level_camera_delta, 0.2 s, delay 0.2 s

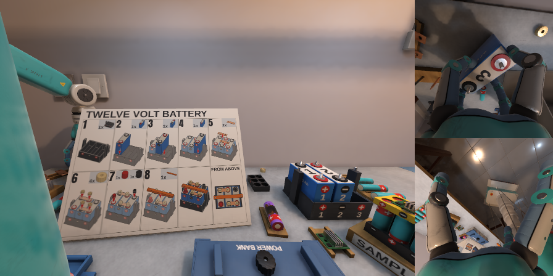R 456 -2 -172, 0 100 0, -99 0 -16, 126, tips 0 -75 122, 96 0 108, 0 74 123, -98 0 106. L -411 190 464, 0 100 0, 63 0 78, 103, tips 0 56 123, 24 0 123, 0 -60 123, -24 0 123. Base. Head 46 14. Camera 281, 0 25 97, 100 0 0

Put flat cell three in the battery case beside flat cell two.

R500500500i502500498m500501499r500500500 L500486499500500500486t500450484i454500458m500566478r546500458 B500500500
